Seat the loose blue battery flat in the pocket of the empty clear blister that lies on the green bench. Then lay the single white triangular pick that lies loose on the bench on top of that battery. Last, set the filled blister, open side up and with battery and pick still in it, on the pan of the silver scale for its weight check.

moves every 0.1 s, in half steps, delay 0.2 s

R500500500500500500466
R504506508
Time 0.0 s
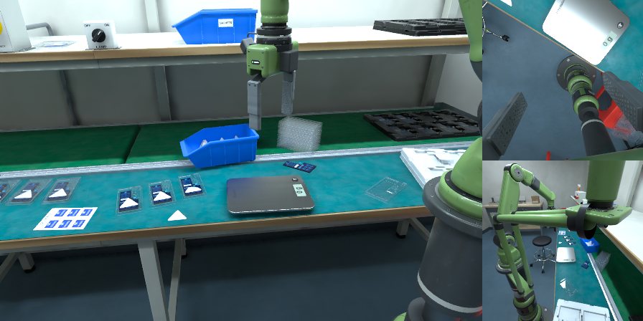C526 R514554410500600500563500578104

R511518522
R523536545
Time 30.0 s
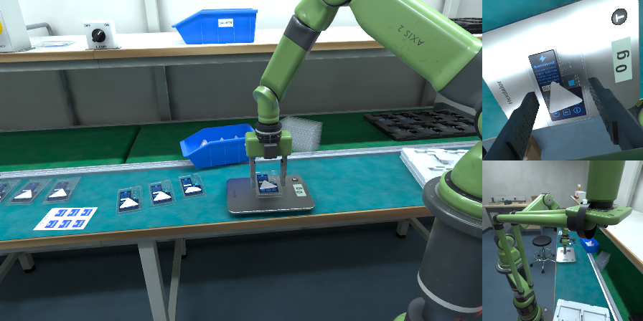C526 R513609435501600500600499505065

hold
R500500500
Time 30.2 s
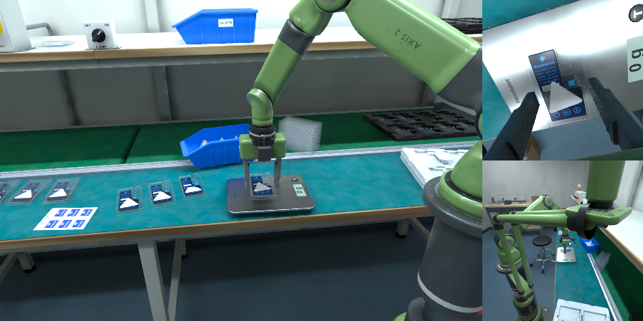C526 R510610435500600500600500506065

hold
R500508500
R500520500
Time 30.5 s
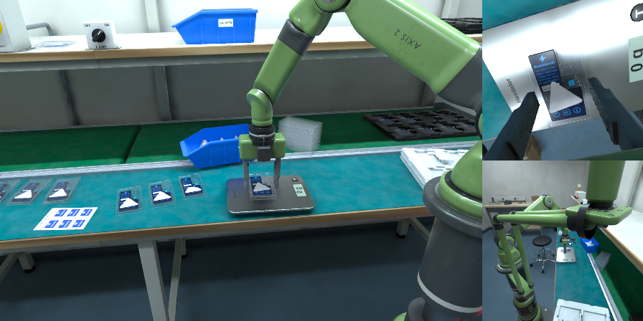C526 R510610435500600500600500506065

R500526500
R500520500
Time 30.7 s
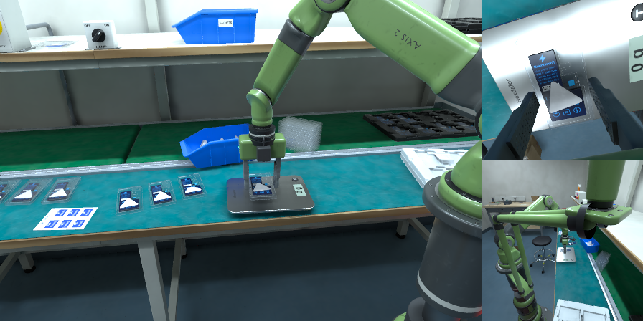C526 R510611435500600500600500506065

R500512500500498500509
hold
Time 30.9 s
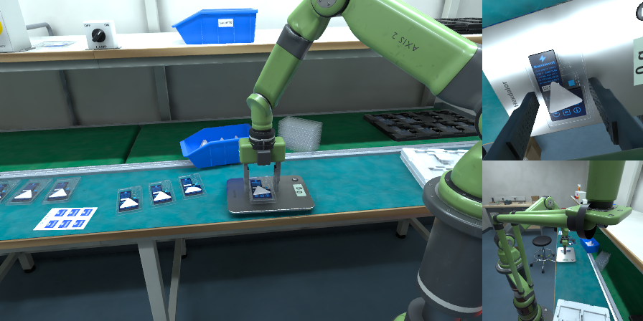C526 R510614435500600500600500506065

hold
hold
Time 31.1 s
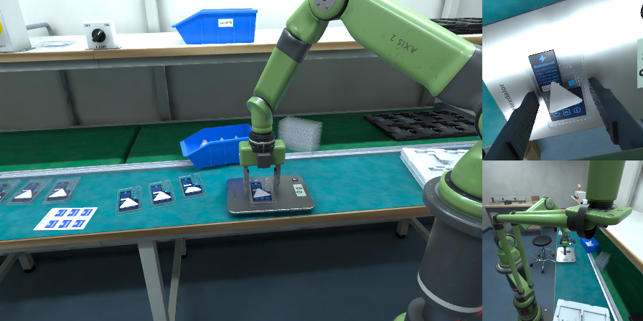C526 R510615435500600500600500506065

hold
hold
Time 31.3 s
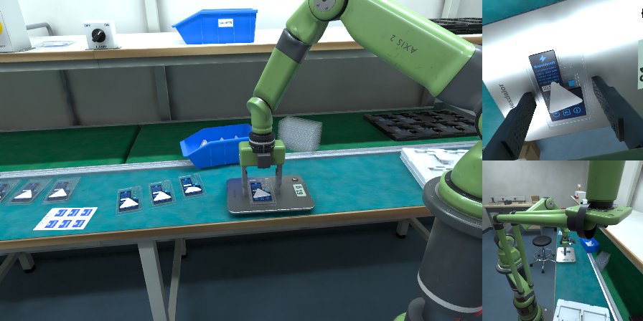C526 R510615435500600500600500506074

R500484500
R502466500
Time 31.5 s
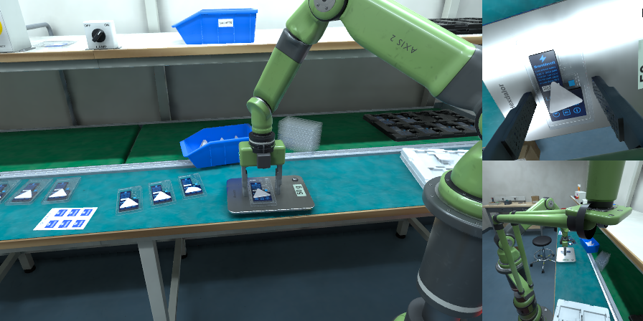C526 R510615435500600500600500506074

R506440496
R514426488
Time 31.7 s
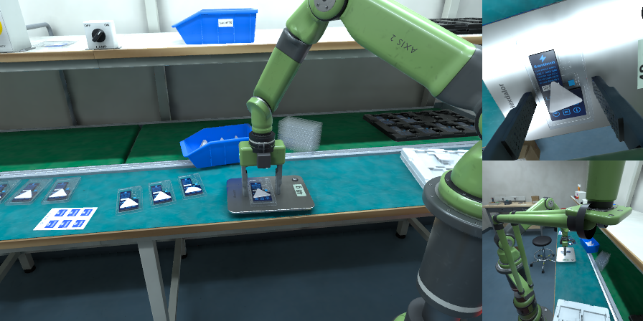C526 R510615435500600500600500506074

R521418479
R527426475
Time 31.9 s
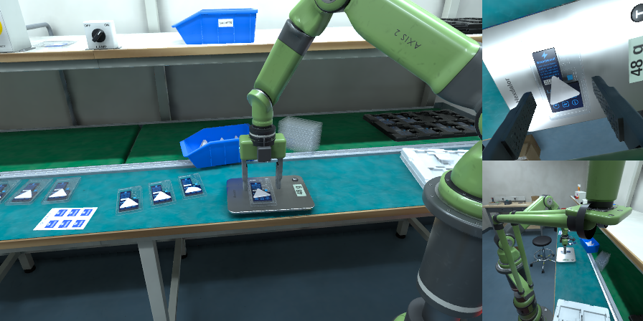C526 R511609435500600500600500506074

R525442477
R520462483
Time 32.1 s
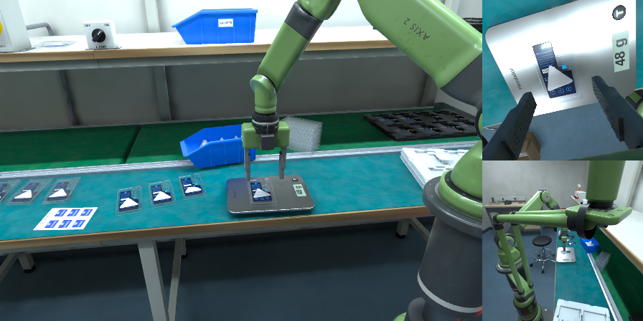C526 R513600433500600500600500506074

R510482492
hold
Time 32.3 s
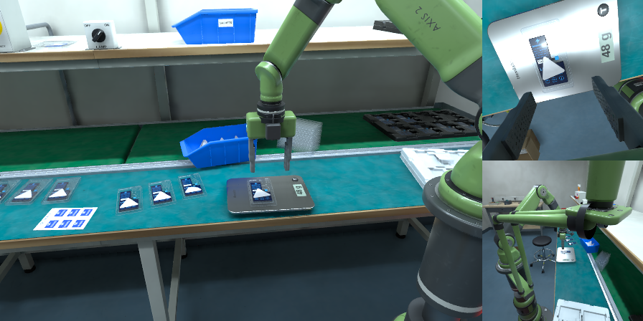C526 R515594430500600500600500506074

hold
hold
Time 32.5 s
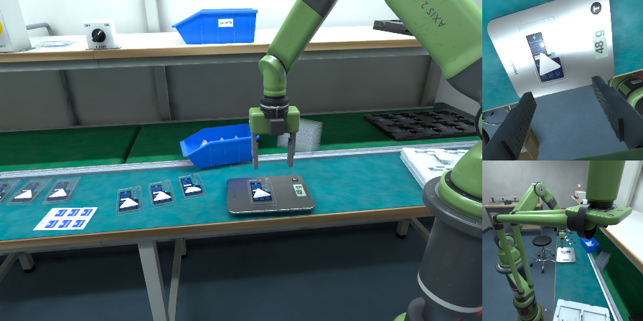C526 R517591429500600500600500506074

hold
hold
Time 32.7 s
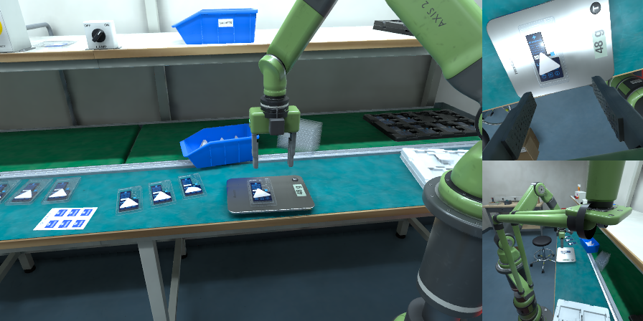C526 R517591429500600500600500506074

hold
hold
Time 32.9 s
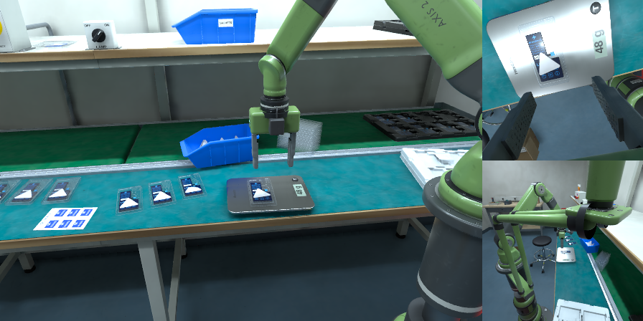C526 R517591429500600500600500506074

hold
hold
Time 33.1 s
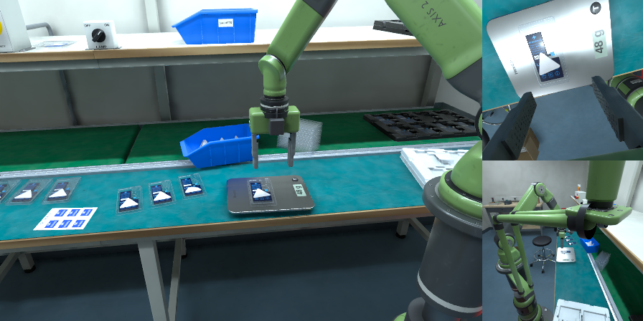C526 R517591429500600500600500506074

hold
hold
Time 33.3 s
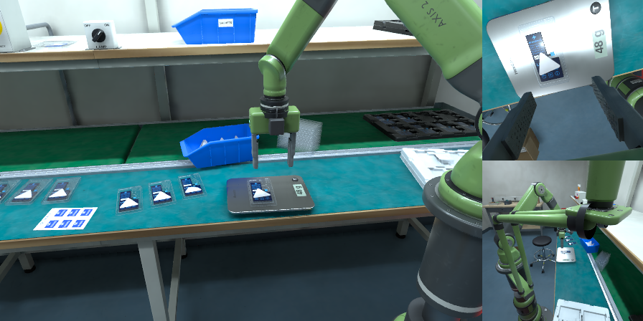C526 R517591429500600500600500506074

done
